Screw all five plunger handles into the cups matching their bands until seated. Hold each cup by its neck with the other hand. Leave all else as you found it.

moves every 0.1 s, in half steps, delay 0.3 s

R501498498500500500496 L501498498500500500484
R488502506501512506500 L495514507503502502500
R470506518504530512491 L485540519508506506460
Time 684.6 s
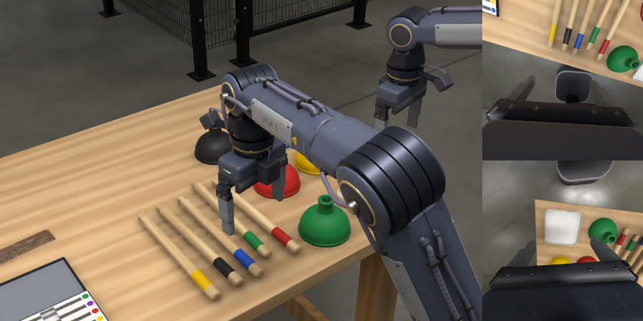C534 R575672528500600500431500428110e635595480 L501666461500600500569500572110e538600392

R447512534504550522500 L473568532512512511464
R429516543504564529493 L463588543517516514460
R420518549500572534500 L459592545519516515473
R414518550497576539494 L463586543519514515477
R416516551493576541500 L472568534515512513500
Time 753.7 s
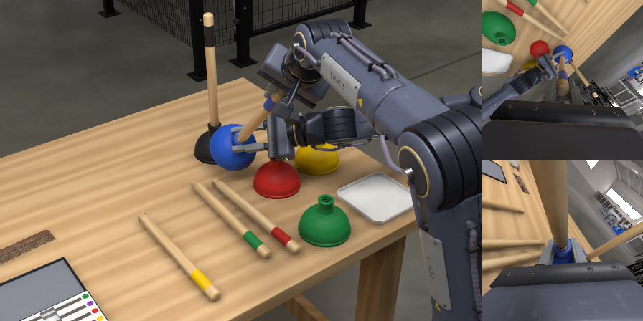C534 R491684549405524518497433574031e625663539 L512635506474572564422445530021e554594394

L501498498467590582500
L501498498467590582500
L500498497467588579500
L500500497467588579500
R501496498504500501500 L500500497467590579500
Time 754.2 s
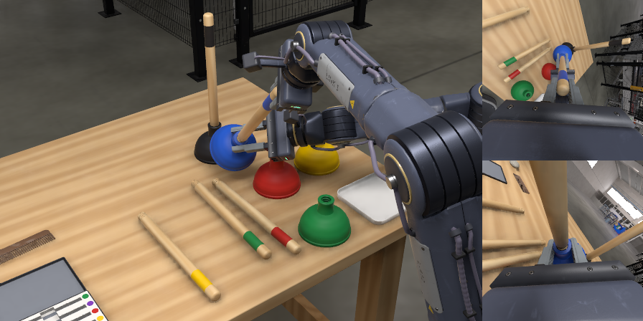C534 R491684549405524518497433574031e625662538 L512636506474572564518438576021e550595393

L501500498466590581500
L501498498466588581500
L501500498467588579500
L500500500468588580500
L500500500468588580500
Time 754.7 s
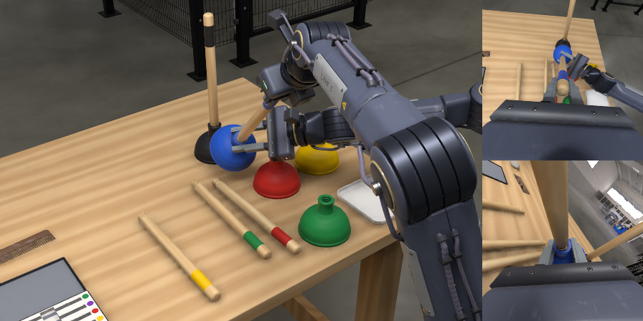C534 R491684548405524518497433574031e625662538 L512636506474572564593500537021e546597392

R501498498 L501498498468588580500
L501498498468588580500
L501500498467590582500
L500500500467588579500
R501498498503502500500 L501498498467588579500
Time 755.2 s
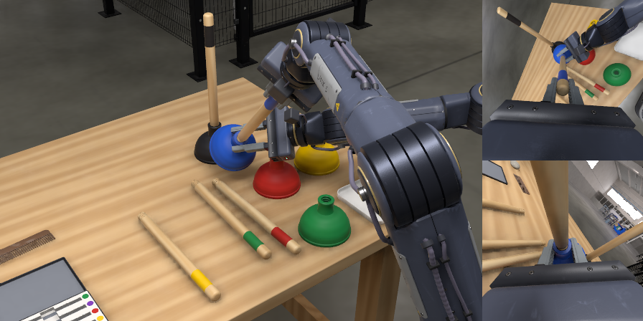C534 R491684548405524518497433574031e625662539 L512636506474572564557565450021e542598391

L501498498467590582500
L501500498468588580500
L500500497468590580500
L500500497468590580500
L501500498467588579500
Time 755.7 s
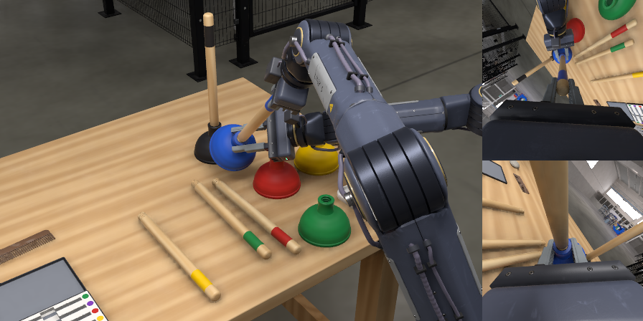C534 R491684548405524518497432574031e625663539 L512636506474572564456550426021e538600391

L501498498473572567500
R501496498 L501498498485540536500
L500498497495512511500
hold
hold
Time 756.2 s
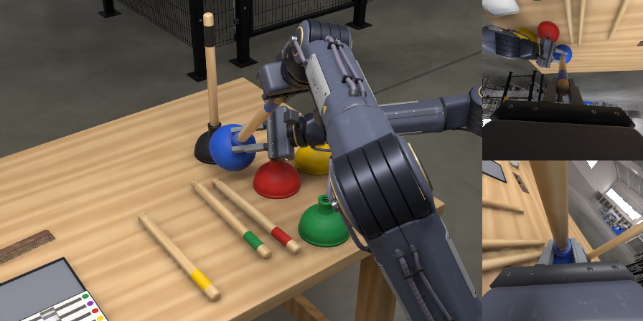C534 R491684548405524519497432573031e625663539 L512636506474572564405494469021e535601391

hold
R501498498499500502500
R503496500
hold
hold
hold
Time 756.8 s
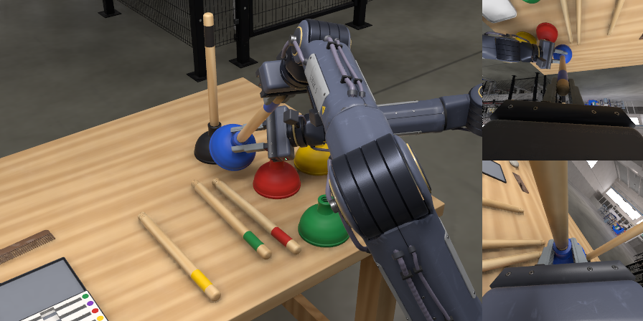C534 R491684549405524519498432573031e625663539 L512636506474572564405493470021e535601391

L501500496500498500511
hold
hold
hold
hold
hold
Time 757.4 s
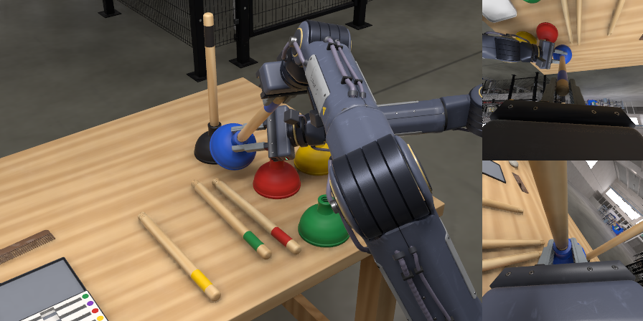C534 R491684549405524519498432574031e625664539 L511636506474572564405493469032e535601390

L501498498505484486500
L501498498518452457500
L503498500528424432500
L501498498532412422500
L501498498533410421500
L501498496533410421500
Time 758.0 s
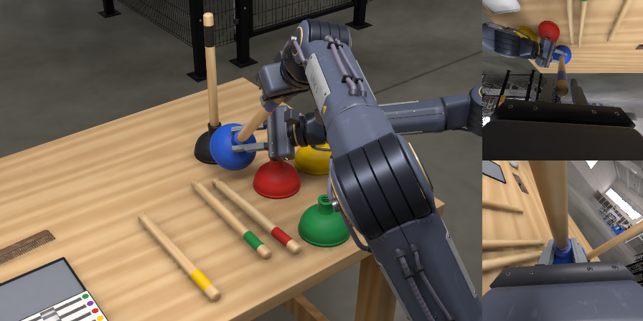C534 R491684549405524519498432574031e625663539 L512636506474572564411507456032e536601391

L502498497532410420500
L501498498532412420500
L501500498533412421500
L501498498533410421500
L502498497530412421500
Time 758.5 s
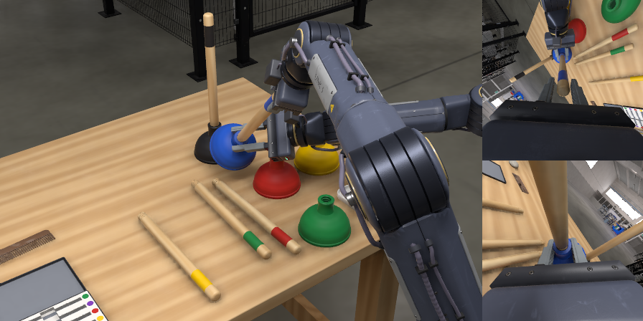C534 R491684549405524519498432574031e625663539 L512636506474572564492565424032e540599391

L501498498532410420500
L500498497532410420500
L501498498533410421500
L501498498533412421500
L502500497533410421500
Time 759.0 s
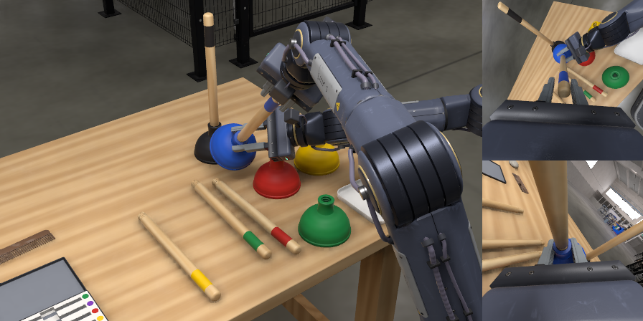C534 R491684549405524519498432574031e625663539 L512636506474572564582551476032e543598392

L502498497532410420500
L501498498530412421500
L501498498533410421500
L501500498533410421500
L502498497532412422500
